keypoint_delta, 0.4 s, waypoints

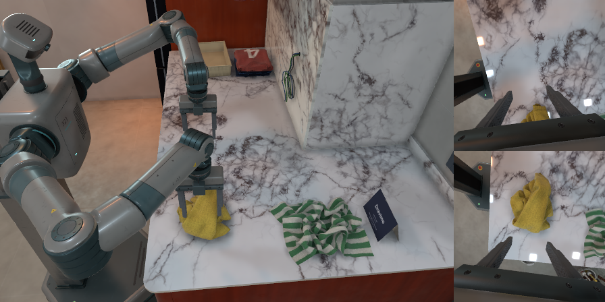R -79 797 632, 0 100 0, 100 0 4, 90. L -104 797 991, 0 100 0, 100 0 5, 90. Base. Camera 959, 0 66 75, 100 1 0

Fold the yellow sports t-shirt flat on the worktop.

R500500501500500500500500500 L500500501500500500500500500 B497465501
